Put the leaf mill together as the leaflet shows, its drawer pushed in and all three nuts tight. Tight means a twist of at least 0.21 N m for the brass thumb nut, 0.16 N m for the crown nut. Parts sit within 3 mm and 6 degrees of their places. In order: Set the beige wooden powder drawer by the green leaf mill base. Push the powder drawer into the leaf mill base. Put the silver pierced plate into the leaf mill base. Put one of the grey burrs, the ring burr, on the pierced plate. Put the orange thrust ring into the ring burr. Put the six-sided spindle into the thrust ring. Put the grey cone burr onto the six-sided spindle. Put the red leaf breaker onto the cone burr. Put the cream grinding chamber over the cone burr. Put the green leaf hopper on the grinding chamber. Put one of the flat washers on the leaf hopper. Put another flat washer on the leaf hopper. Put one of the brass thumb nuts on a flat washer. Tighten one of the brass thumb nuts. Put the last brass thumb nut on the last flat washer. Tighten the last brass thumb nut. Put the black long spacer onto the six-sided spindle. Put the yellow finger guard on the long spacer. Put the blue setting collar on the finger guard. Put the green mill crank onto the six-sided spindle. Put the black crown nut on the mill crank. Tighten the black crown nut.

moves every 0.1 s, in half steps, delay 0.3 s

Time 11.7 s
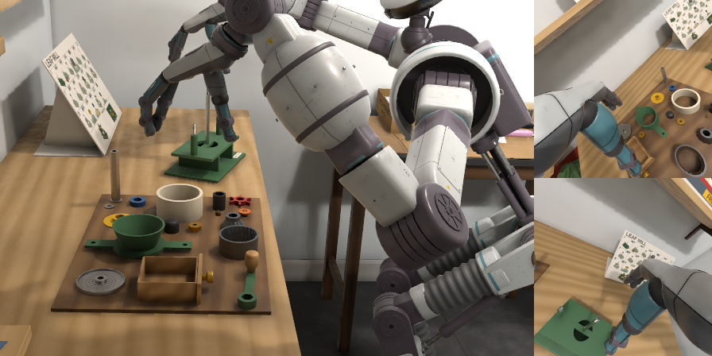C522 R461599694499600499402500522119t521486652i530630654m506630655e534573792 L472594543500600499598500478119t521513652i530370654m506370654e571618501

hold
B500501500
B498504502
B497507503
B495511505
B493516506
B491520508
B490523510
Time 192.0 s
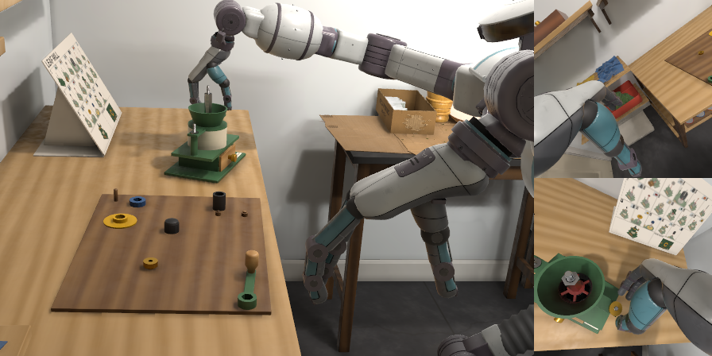C522 R471633710535593490411537527045t515523653i533588654m509589655e586594728 L539594414500600499600500504119t521513652i530370654m506370654e644618398

R471500491t505508499
R470500506t503510499
R473500517t501510499
R485500529t499509499
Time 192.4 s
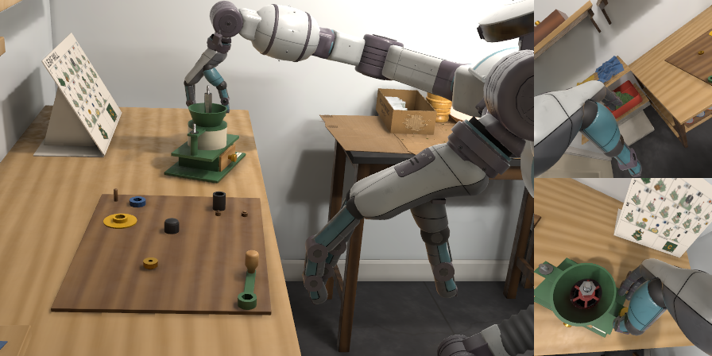C522 R469633706535593489411537527047t520521654i533588654m509589655e583594726 L539594414500600499600500504119t521513652i530370654m506370654e644618398

R494500534t496507499
R508502537t493504499e510490508
R518502539t489502499e520492513
R529504532t486496500
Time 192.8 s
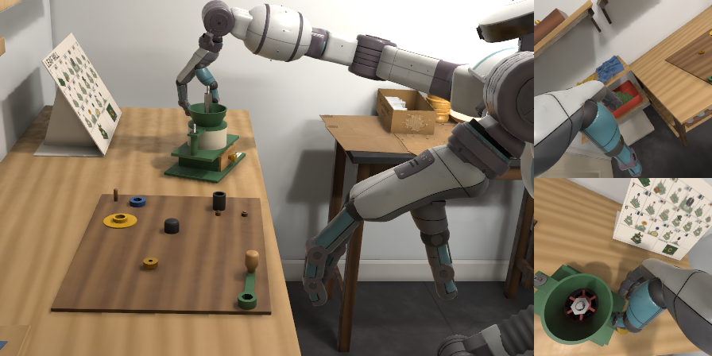C522 R463633707536593489411537527039t528529653i533588654m509589655e579594723 L539594414500600499600500504119t521513652i530370654m506370654e645618398

R533504516t487490502
R535504499t489484503
R531502484t495483503
R526500473t500488501
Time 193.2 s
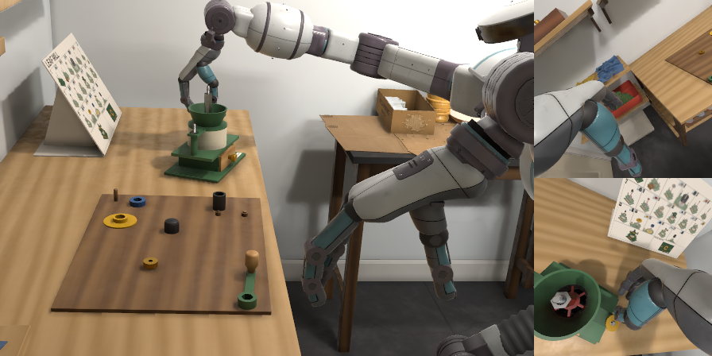C522 R465632713536593489411537527025t525543650i533588654m509589655e581593725 L538594414500600499600500504119t521513652i530370654m506370654e644618398

R521500468t503495501
R514500476t506501500
Rt505504500
Rt504504500
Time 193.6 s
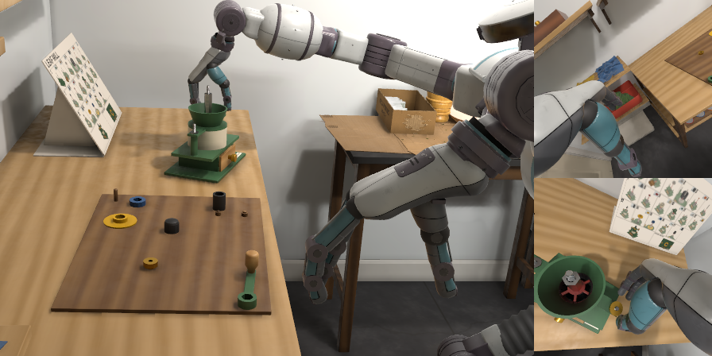C522 R472633710535593490411537527044t515524653i533588654m509589655e588594728 L539594414500600499600500504119t521513652i530370654m506370654e644618398

hold
hold
R481502492
R463502487
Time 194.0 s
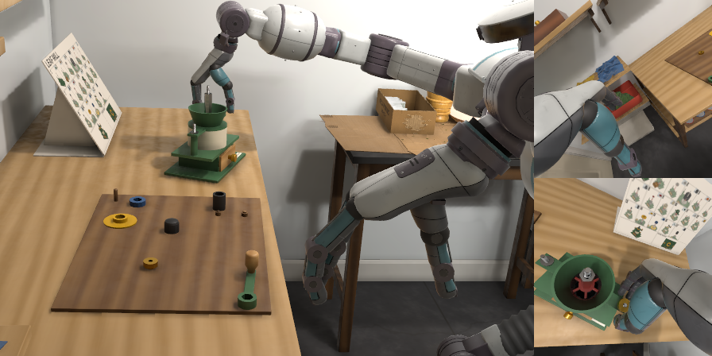C522 R473633708535593490411537527042t520527653i533588654m509589655e588594729 L539594414500600499600500504119t521513652i530370654m506370654e644618398

R459502484
R465500493
R471500508t500506499
R476500519t499507499
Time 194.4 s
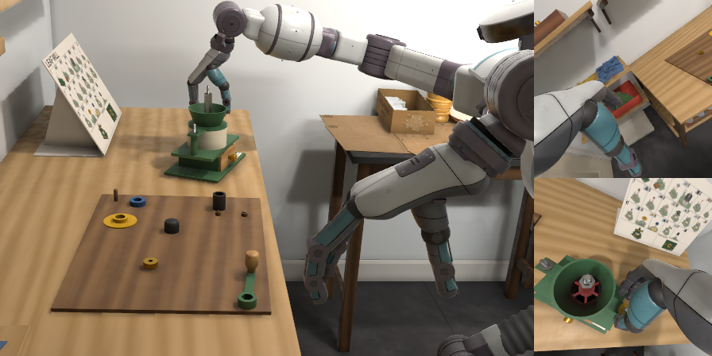C522 R469633706536593489411537527045t521523654i533588654m509589655e583594726 L539594414500600499600500504119t521513652i530370654m506370654e644618398

R485502529t497507499
R495502534t494507499
R508502539t492504499e510490508
R519502541t488503499e520490513
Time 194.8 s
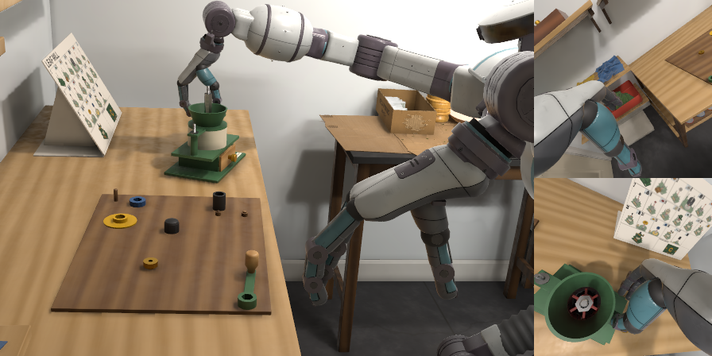C522 R464633706536593489411537527043t526525654i533588654m509589655e579594724 L539594414500600499600500504119t521513652i530370654m506370654e644618398

R529506534t485499499e527500518
R536506518500498500500t487492501e536508520
R535504499t491486502e534506518
R526498483t498488502e526498514
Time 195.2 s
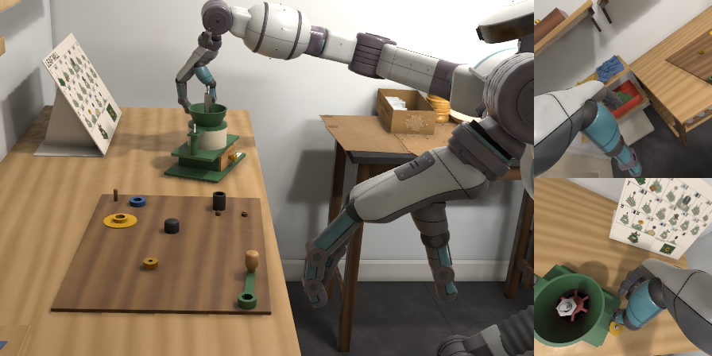C522 R463632711536593489411537528030t527538652i533588654m509589655e579593724 L539594413500600499600500504119t521513652i530370654m506370654e644618398

R514500474t505495501
R503500470t507499501
R492502469t508502500
R482500472t507504500
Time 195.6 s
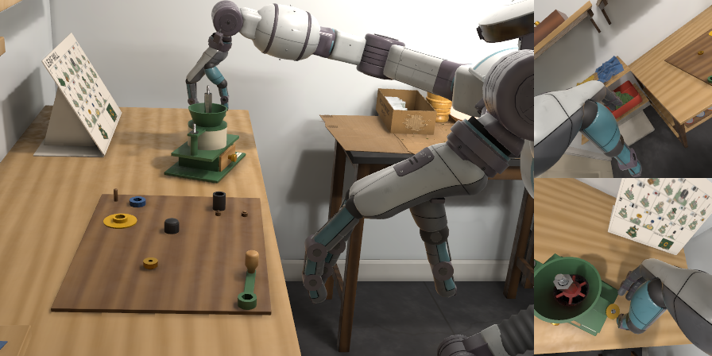C522 R470633713536593489411537527040t514528653i533588654m509589655e586594727 L539594414500600499600500504119t521513652i530370654m506370654e644618398

R473500476t507506500
R467500486t505509499
R463500501t503510499
R463500516t500507499
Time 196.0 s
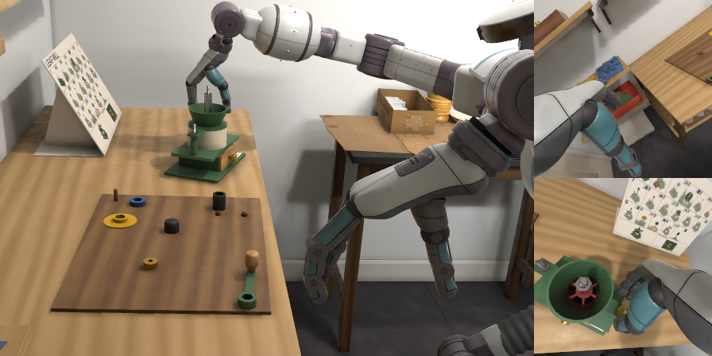C522 R470633707536593489411537527047t519521654i533588654m509589655e584594727 L539594414500600499600500504119t521513652i530370654m506370654e644618398

R469500533t499502500
R478500543t497498500
R500500549t497496500
R524500543
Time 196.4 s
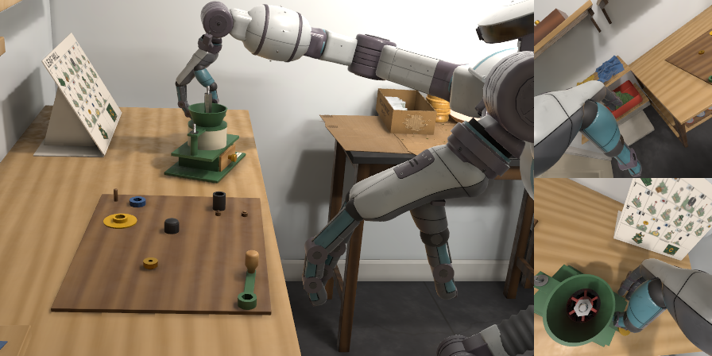C522 R463633706536593489411538527037t525531653i533588654m509589655e578594723 L539594414500600499600500504119t521513652i530370654m506370654e644618398

R543500524
R549500500
R540500479e537494521
R525502471
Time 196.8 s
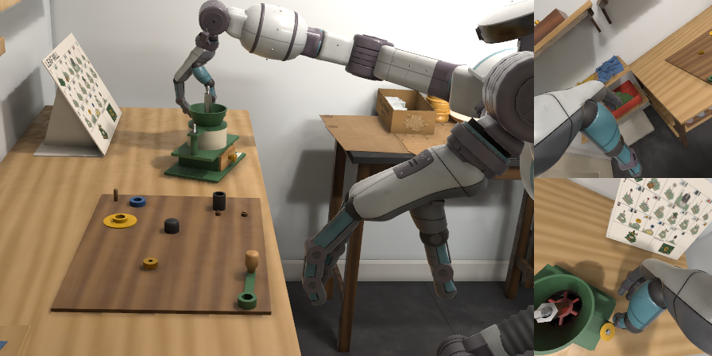C522 R463634716536593489411538527040t522528653i533588654m509589655e580594724 L538594414500600499600500504119t521513652i530370654m506370654e644618398

R512500466
R501500465
R490500463t505501501
R481500468t506503501
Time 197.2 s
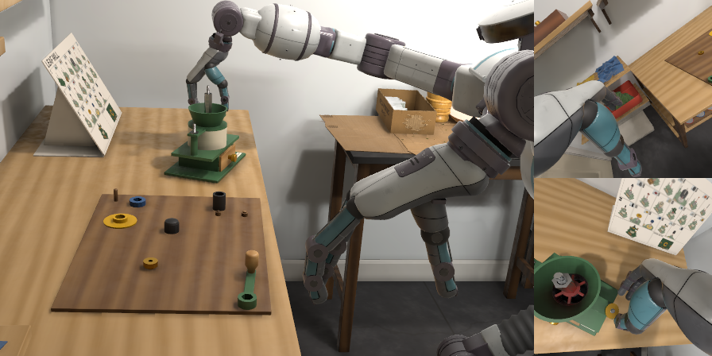C522 R470634713536593490411537527040t519528653i533588654m509589655e586594727 L539594414500600499600500504119t521513652i530370654m506370654e644618398

R471500475t506506500
R465500486t504508499
R463500501t502508499
R465500515t500506499
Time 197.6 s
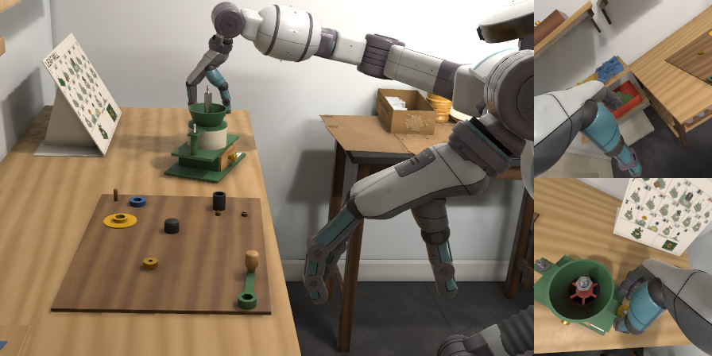C522 R470634707536593490411537527046t520522654i533588654m509589655e585594727 L539594414500600499600500504119t521513652i530370654m506370654e644618398

R469498533t498501500
R478498543t497498500
R500500549
R524502543
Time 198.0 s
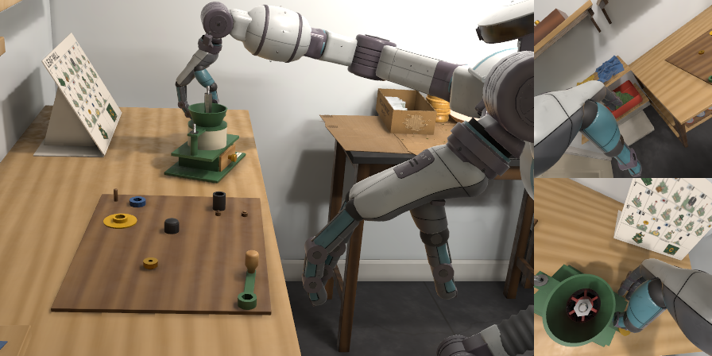C522 R463634706536593489411538527038t525530653i533588654m509589655e578594723 L539594414500600499600500504119t521513652i530370654m506370654e644618398

R543500524e544496528
R549498500
R540498479
R525502469t500499500
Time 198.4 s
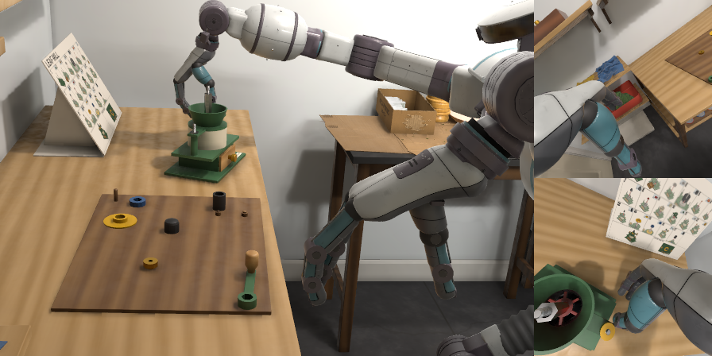C522 R462634715536593489411538527040t522529653i533588654m509589655e578594723 L538594414500600499600500504119t521513652i530370654m506370654e644618398

R510502466
R501500465
R490498463t505500500
R481500466t506503500
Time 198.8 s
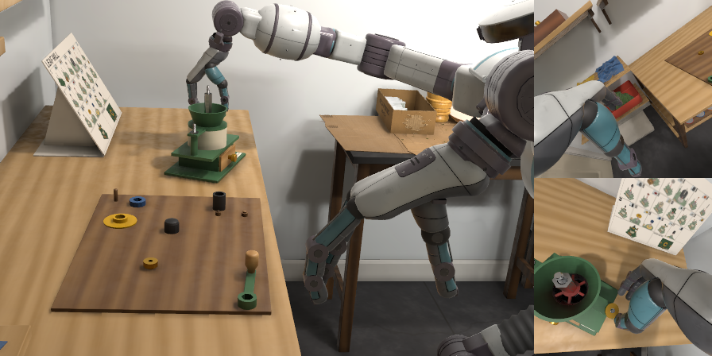C522 R470634713535593490411537527040t519529653i533588654m509589655e586594727 L539594414500600499600500504119t521513652i530370654m506370654e644618398

R473500474t506505500
R466502488t504508500
R464502503t502507500
R465500515t500506499
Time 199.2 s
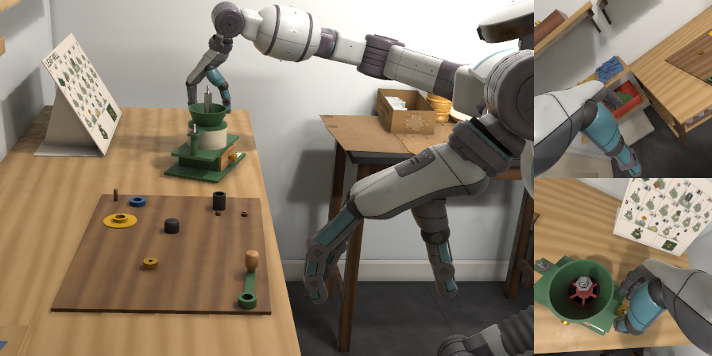C522 R470634707536593489411537527046t520522653i533588654m509589655e584594727 L539594414500600499600500504119t521513652i530370654m506370654e644618398

R469500531t498502499
R478500543t497499500e487490491
R500500548t497497500
R524498543
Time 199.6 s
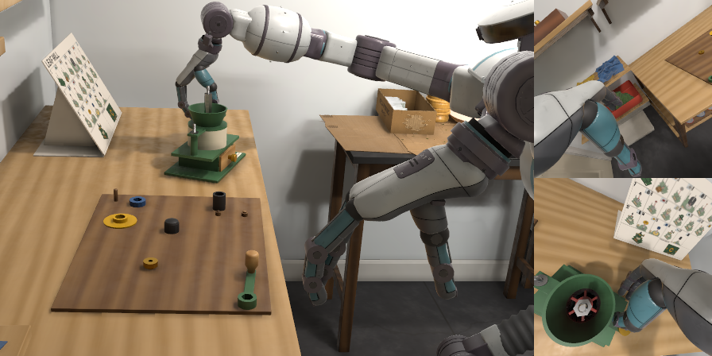C522 R463634706536593489411538527038t525530653i533588654m509589655e578595723 L539594414500600499600500504119t521513652i530370654m506370654e644618398

R543500524
R549500500
R540500479
R527500470
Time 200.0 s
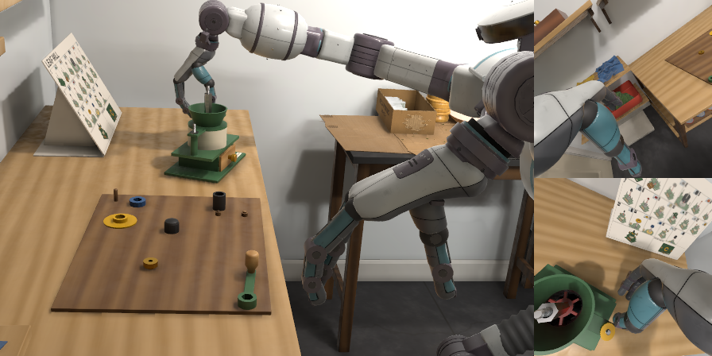C522 R462634715536593489411538527040t522528653i533588654m509589655e578593723 L538594414500600499600500504119t521513652i530370654m506370654e644618398

R520500464
R519500460t503499501
R513498472t504500501
R505500488
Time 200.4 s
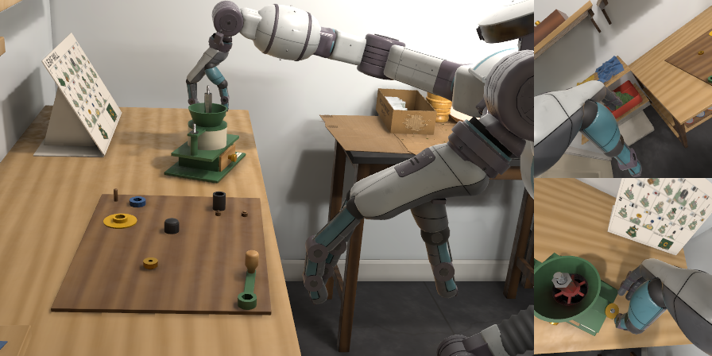C522 R470634713535593490411537527040t519529653i533588654m509589655e586594728 L539594414500600499600500504119t521513652i530370654m506370654e644618398

hold
R500502500
hold
R491500496
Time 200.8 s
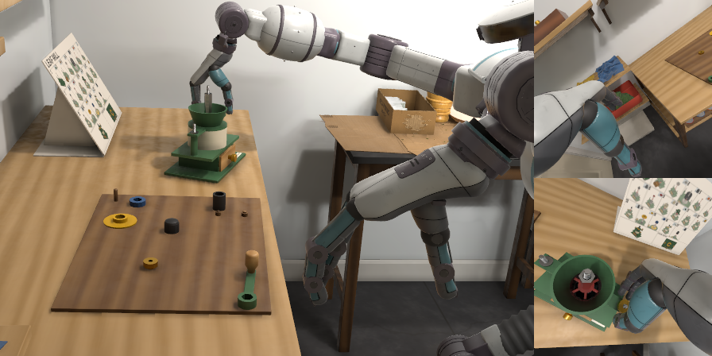C522 R473633707536593490411537527041t522527654i533588654m509589655e588595728 L539594414500600499600500504119t521513652i530370654m506370654e644618398

R474500488
R463500485
R462500487t499501499
R464500497t499504499e471490483
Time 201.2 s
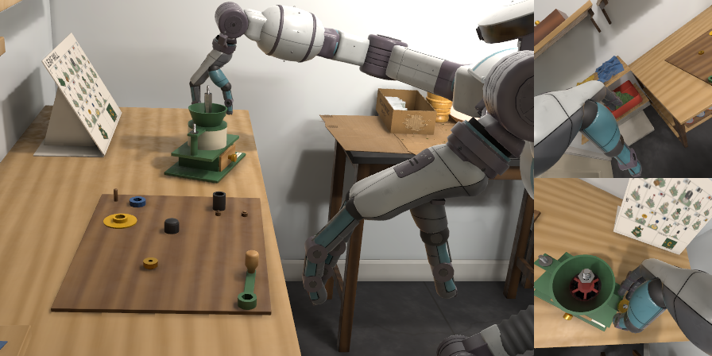C522 R473634707536593489411537527041t522527654i533588654m509589655e587595728 L539594414500600499600500504119t521513652i530370654m506370654e644618398

R463500508t498507499e473490482
R465500526
R471500541t497505499
R491502552
